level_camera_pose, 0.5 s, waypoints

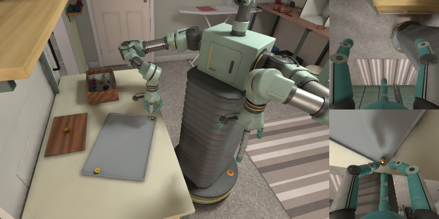R -47 701 777, -1 100 0, 9 0 100, 25, tips 0 -21 146, 18 10 147, -17 10 146. L 278 524 442, 0 100 0, -69 0 72, 142, tips 0 82 147, 71 -41 147, -71 -41 147. Base. Camera 764, 2 66 75, 100 -3 0
R488675444499600500509500600025t500500500i500500500m500500500 L569631361500600500431500572142t500500500i500500500m500500500 B500500500

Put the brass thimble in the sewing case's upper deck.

R488684444499600500509500600025i501500500
